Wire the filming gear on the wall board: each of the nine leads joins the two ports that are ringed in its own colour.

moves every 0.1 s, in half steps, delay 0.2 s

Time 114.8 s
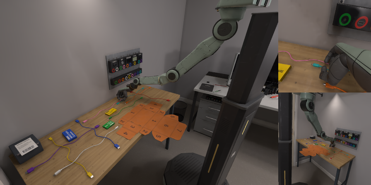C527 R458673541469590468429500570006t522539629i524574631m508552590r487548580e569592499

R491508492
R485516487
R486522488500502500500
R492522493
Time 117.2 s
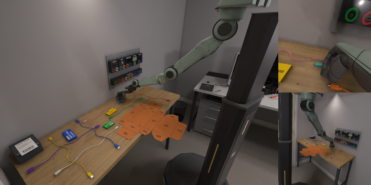C527 R456674540469590469430500571000t523548628i525563630m508552586r487548576e569593498

R525444508499508502500t503523484i505478483m500500496r500501497
R531442511497510500500t504526482i506475481m500500496r500501497
R535438512496512502500t505530478i507472477r500501497
R540428511497514503500m500500497r500501497
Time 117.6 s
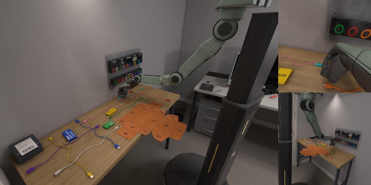C527 R461661541466589470434500575000t523548629i525563631m508553580r487549572e578600494

R546418511497518503500t505531477i507472476m500501497r500501497
R548414512497518503500i507472475r500501498
R548412512497518503500m500501499r500502499
R549412514497518503500
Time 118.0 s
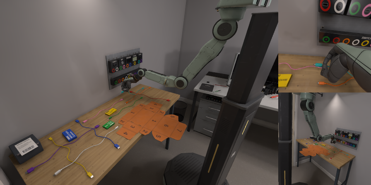C527 R471644544460588473444500583000t523549630i525563632m508553576r486550568e587605490

R549410514497518503500
R548410512497516503500
R546410514496516505500
R546410514496516505500
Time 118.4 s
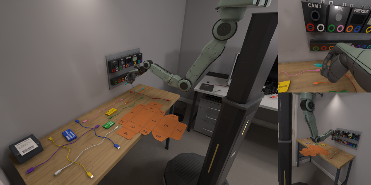C527 R481624547454586478456499590000t523549630i525563632m508554576r486552568e591607488

R545408515496514505500
R545408515498514506500
R545408515496514507500
R544408514496514507500
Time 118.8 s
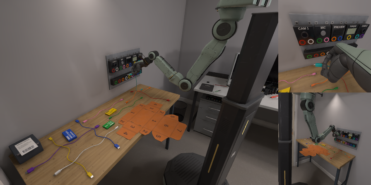C527 R492604550448583482468500595000t523549630i525563632m508554576r486552568e592607490

R545406515496512507500
R544408514499512507500
R541412514499512507500
R533428510498510506500
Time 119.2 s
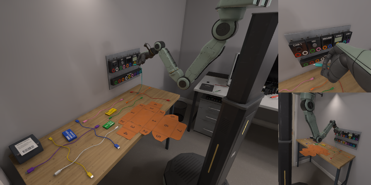C527 R502584554441579487478500598000t523549630i525563632m508554576r486552568e589604496

R523446510499506504500
R513468506499504502500
Rt504527480i506474479m500501499r500500499
Rt503523484i505478483m500501497r500501497
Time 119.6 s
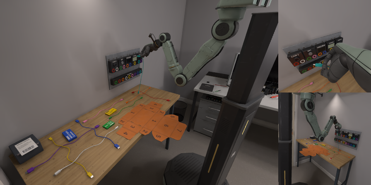C527 R509569556436577491485500599000t523549630i525563632m508554576r486552568e586601501

Rt503520487i504481486
Rt502516490i503484489r500501499
Rm500500501r500500501
hold
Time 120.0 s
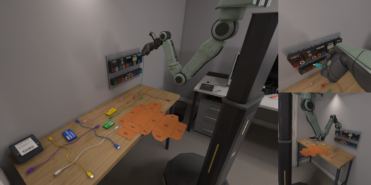C527 R509569556437577490485500599000t523548630i525563632m508555573r487553565e586601501

hold
Rm500500501r500499501
hold
hold
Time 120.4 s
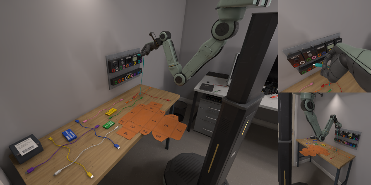C527 R509569556437577490485500599000t523548630i526563632m508555574r487553566e586601501

hold
hold
R522500506500502506500
R548500512499506510500
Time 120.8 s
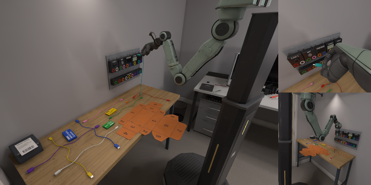C527 R509569556437577490485500599000t523548630i526563632m508555575r487552567e586601501

R572502518498512514500
R587502522498514517500
R594502523500514518500t502518489i503483488
R592502522500514518500
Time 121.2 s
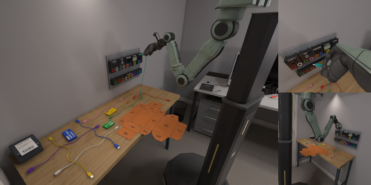C527 R520569559430571494492500600000t523548630i526563632m508555575r487552567e597606499

R592504522500514518500t503521486i504480485m500499501
R591504523500514518500t504523484i505478483
R591504523500516518500t504526481i506476480
R592504522500516518500
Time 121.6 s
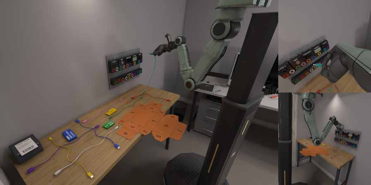C527 R540569565420560502502500600000t523548630i525562632m508554575r487552567e611611492

R592504522503514518500t503522485i505479484m500501499r500501499
R591504523503514518500t503518488i504482487
R586510529503516515500t503521486i505480485
R575518536502518510500t504523484i505478483
